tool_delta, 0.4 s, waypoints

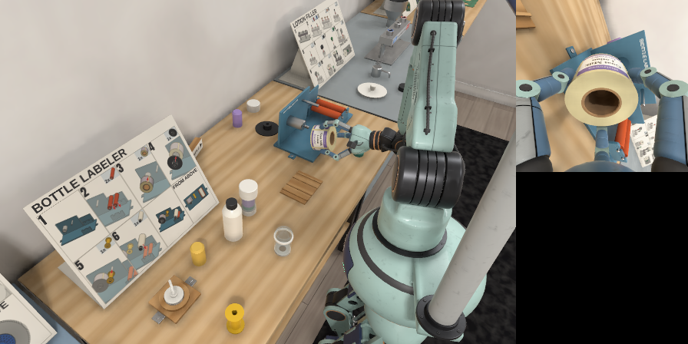R 233 757 965, -84 30 45, 21 -57 79, 77, tips 0 -46 146, 39 23 146, -42 24 146. Base. Camera 844, 1 69 73, 100 -1 0

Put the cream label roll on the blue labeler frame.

R482521508471524515485t500528492i468477487m532479489 B500500500
